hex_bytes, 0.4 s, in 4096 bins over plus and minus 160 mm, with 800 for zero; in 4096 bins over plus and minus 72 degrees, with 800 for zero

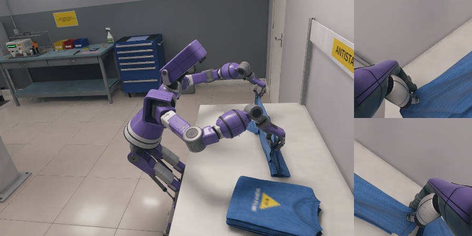R 387 760 1063, 0 100 0, 98 0 -18, 0, tips 15 37 124, 21 51 126, 6 50 125, -12 47 122. L 471 758 1646, 0 100 0, -98 0 19, 0, tips 15 -36 125, 22 -51 126, 3 -51 125, -13 -48 122. Base. Camera 939, -5 46 89, 99 11 0

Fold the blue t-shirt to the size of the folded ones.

7FA5F8959800800800FFF8008008008008008008008008008008008008029E294F800800800FFF800800800800800800800800800800800800800800800
